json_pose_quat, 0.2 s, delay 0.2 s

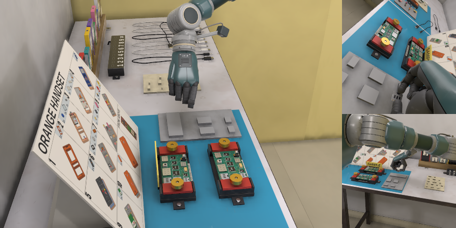R 510 -157 65, 1 0 -100, 10 99 0, 4, tips 18 32 107, 18 60 108, 7 44 69, -10 41 62, -22 40 56. Base. Camera 631 740 616, -7 -84 -54, -100 9 -2
{"arm": {"position": [0.510, -0.157, 0.065], "rotation": [0.005, 0.051, 0.999, 0.002], "gripper": 0.004, "thumb": [0.018, 0.032, 0.107], "index": [0.018, 0.060, 0.108], "middle": [0.007, 0.044, 0.069], "ring": [-0.010, 0.041, 0.062], "little": [-0.022, 0.040, 0.056]}, "base": [0.000, 0.000, 0.000]}

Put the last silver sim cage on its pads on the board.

{"arm": {"position": [0.479, -0.042, 0.064], "rotation": [0.004, -0.314, 0.949, 0.005], "gripper": 0.002, "thumb": [0.017, 0.034, 0.106], "index": [0.019, 0.057, 0.107], "middle": [0.007, 0.044, 0.070], "ring": [-0.010, 0.040, 0.063], "little": [-0.021, 0.040, 0.055]}}
